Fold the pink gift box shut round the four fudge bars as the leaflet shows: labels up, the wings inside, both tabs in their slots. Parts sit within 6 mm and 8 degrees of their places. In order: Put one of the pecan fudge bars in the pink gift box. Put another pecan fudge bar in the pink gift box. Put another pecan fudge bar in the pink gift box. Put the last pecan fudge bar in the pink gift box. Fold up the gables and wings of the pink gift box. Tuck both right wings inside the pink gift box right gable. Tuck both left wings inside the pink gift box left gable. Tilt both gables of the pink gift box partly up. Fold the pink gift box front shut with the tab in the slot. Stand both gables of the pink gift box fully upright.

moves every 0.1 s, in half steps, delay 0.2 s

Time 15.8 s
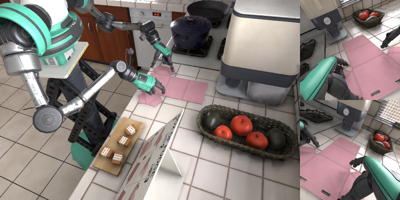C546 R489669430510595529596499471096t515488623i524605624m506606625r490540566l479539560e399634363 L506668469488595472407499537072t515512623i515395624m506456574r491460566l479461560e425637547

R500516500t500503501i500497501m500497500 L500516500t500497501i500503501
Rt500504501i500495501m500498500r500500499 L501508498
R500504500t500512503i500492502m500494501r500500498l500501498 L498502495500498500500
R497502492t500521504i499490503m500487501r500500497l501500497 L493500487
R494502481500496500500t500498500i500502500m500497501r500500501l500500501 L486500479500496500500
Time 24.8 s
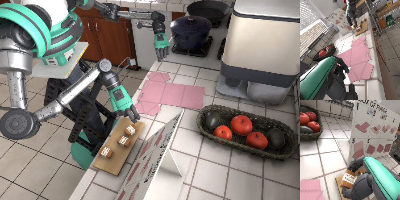C546 R472657386520597510539501408045t515517624i524577626m506579625r490543556l478542551e389620347 L502660477501598482492518598018t517476606i517430608m506457574r490460566l479461560e434626557

R535504593498462495500
R535504593498462495500e544518532
R534504592497462496500e546514533
R534502592499462497500e543512534
R533502589501462498500e541512535
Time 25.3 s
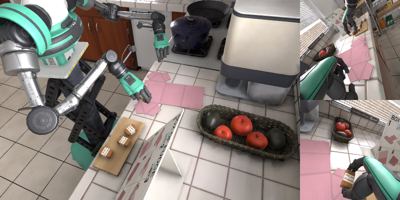C546 R481658410519597514568498427045t515517624i524577626m506579625r490543556l478542551e400628356 L502660477501598482492518598018t517476606i517430608m506457574r490460566l479461560e434626557

R531502588502462501500e541508535
R530502585504462502500e541506535
R528502580504462502500
R526508572502462501500
R521512563502466501500
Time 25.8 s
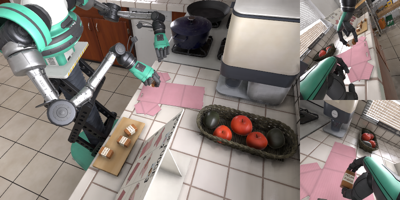C546 R489659434512597520589498454045t515517624i524577626m506579625r490543556l478542551e412631366 L502660477501598482492518598018t517476606i517430608m506457574r490460566l479461560e434626557

R517524549502474501500
R513538536
R507536522
R500520509
R500504500
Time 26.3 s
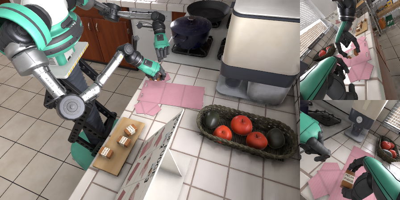C546 R494665447506597523597500474045t515517624i524577626m506579625r490543556l478542551e418632373 L502660477501598482492518598018t517476606i517430608m506457574r490460566l479461560e434626557

hold
hold
hold
R502514496502506501500
R502530492502510501500
R501534494500508500500e495504502
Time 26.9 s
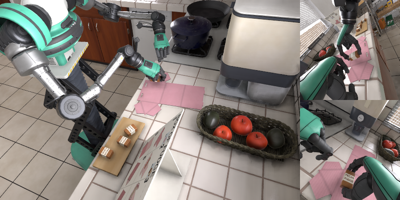C546 R494666448507597523597500474045t515517624i524577626m506579625r490543556l478542551e417633374 L502660477501598482492518598018t517476606i517430608m506457574r490460566l479461560e434626557

R499528497t501509499i499492499m501498499
R500516500t500503500i500497500m500499500
R498508499t500499500i500501500m500501500
Rt500499500i500502500m499502500
Rt500498500i500502500m500502500
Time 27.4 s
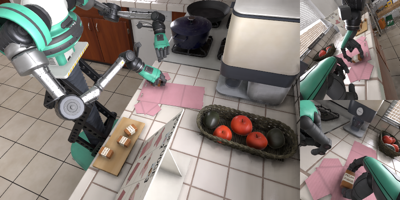C546 R494673447508597523595500469046t515517624i524577626m507579625r490543556l478542551e416634375 L502660477501598482492518598018t517476606i517430608m506457574r490460566l479461560e434626557

Rt500498500i500502500m500503500
Rt500494500i500505500m500506500r500499501l500499501
Rt500492500i500508500m500508500r500497503
Rm500507501r500498506l501498505
Rm500505501r500499504l501499504
Rr500500503
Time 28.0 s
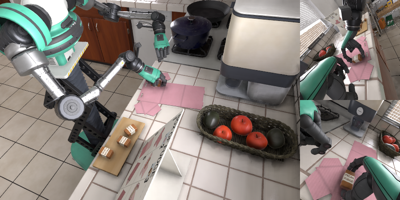C546 R494673447508597523595500469059t515510624i524584626m506585625r490541557l478541551e416634374 L502660477501598482492518598018t517476606i517430608m506457574r490460566l479461560e434626557

Rm500502500r500500502l501499503
Rr500500502
Rr500500502l500499503
Rr500500502l500500502
R500494500r500500502
R500470500r500500502
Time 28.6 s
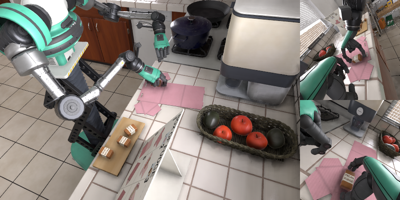C546 R494673447508597523595500469067t515506624i524587626m506589625r490540564l479539558e416634374 L502660477501598482492518598018t517476606i517430608m506457574r490460566l479461560e434626557

R499444497500498500500t500497500i500503500m500503500l500500501
R494446486498486499500m500501500
R488464476496474498500
R485482468496466495500m500499500
R484490465496462495500
